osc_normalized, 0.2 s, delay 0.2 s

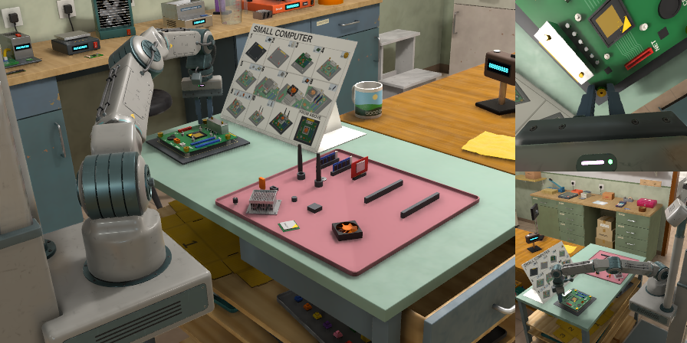R 528 521 38, 0 0 -100, -85 52 0, 18. Base. Camera -264 -983 626, 49 77 -41, 83 -56 -6

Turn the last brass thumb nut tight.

[-0.003, 0.002, 0.000, -0.002, -0.001, 0.670, 0.67, 0.000, 0.000, 0.000]
